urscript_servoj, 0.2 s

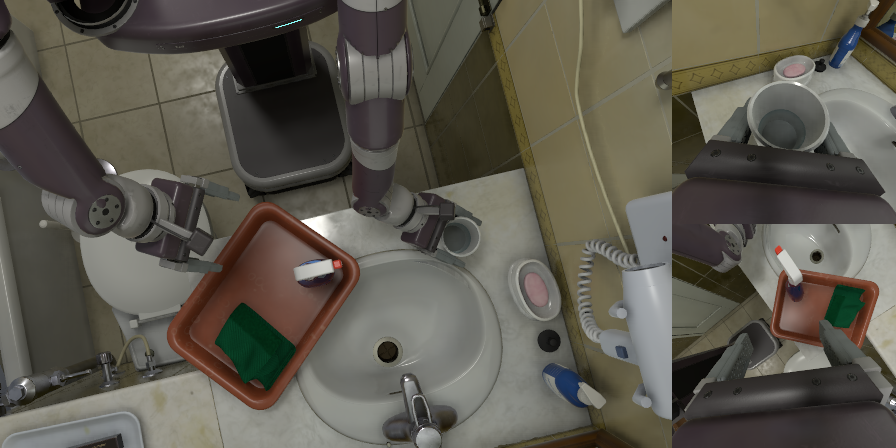R joints -1 5 35 103 45 34 80, 433 -96 332, 18 40 -90, 90 -44 -2, 94. L joints -7 49 76 35 75 -52 157, 530 300 104, 51 70 -50, 81 -58 0, 73. Torso joints 850. Camera 521 62 1078, -8 1 -100, 23 97 -1
servoj([-0.0141, 0.0841, 0.6108, 1.8060, 0.7888, 0.5892, 1.3944]) # right
rq_move(0) # right
servoj([-0.1269, 0.8549, 1.3231, 0.6022, 1.3010, -0.9122, 2.7381]) # left
rq_move(57) # left
set_torso([0.850])

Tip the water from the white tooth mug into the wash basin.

servoj([-0.1074, 0.8598, 1.3182, 0.5662, 1.1398, -0.8366, 2.7242]) # left
rq_move(84) # left
